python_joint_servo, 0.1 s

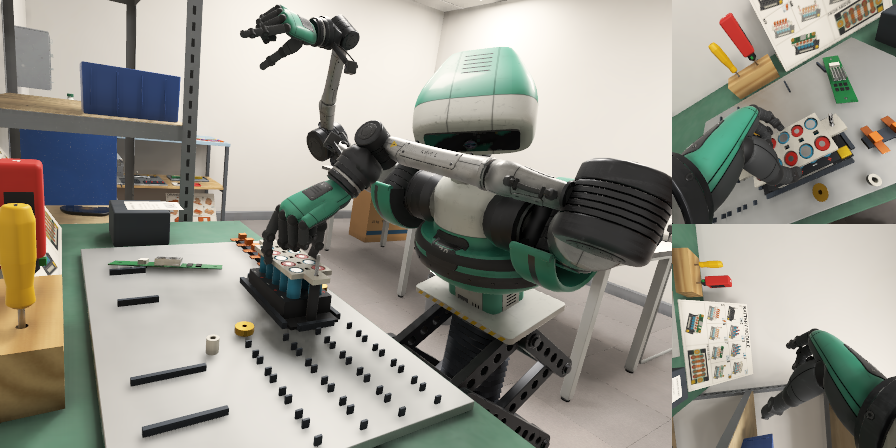R joints 147 73 -64 113 79 -81 -12, 477 -315 431, 74 -40 -54, 64 66 39, 71, tips 15 -12 123, 15 104 124, 6 44 74, -10 40 66, -21 39 59. L joints 127 37 -90 118 74 -79 89, 510 1 92, -1 -20 -98, -100 -1 1, 44, tips 16 -7 124, 15 -87 125, 6 -45 63, -10 -43 55, -22 -42 51. Torso joints 120. Base. Camera 821 587 313, -54 -81 -24, -84 52 13
right.servo_j([2.557, 1.282, -1.111, 1.976, 1.380, -1.409, -0.216])
right.gripper.move(0.071)
right.move_thumb(0.015, -0.012, 0.123)
right.move_index(0.015, 0.104, 0.124)
right.move_middle(0.006, 0.044, 0.074)
right.move_ring(-0.010, 0.040, 0.066)
right.move_little(-0.021, 0.039, 0.059)
left.servo_j([2.219, 0.640, -1.572, 2.054, 1.297, -1.376, 1.549])
left.gripper.move(0.044)
left.move_thumb(0.016, -0.007, 0.124)
left.move_index(0.015, -0.087, 0.125)
left.move_middle(0.006, -0.045, 0.063)
left.move_ring(-0.010, -0.043, 0.055)
left.move_little(-0.022, -0.042, 0.051)
torso.move(0.120)
base.move(0.000, 0.000, 0.000)

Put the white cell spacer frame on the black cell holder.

right.servo_j([2.541, 1.222, -1.113, 1.901, 1.453, -1.549, 0.020])
right.move_index(0.015, 0.106, 0.124)
right.move_ring(-0.010, 0.040, 0.067)
right.move_little(-0.022, 0.039, 0.059)
left.servo_j([2.216, 0.638, -1.574, 2.051, 1.296, -1.374, 1.548])
left.gripper.move(0.029)
left.move_thumb(0.016, -0.023, 0.124)
left.move_index(0.016, -0.072, 0.125)
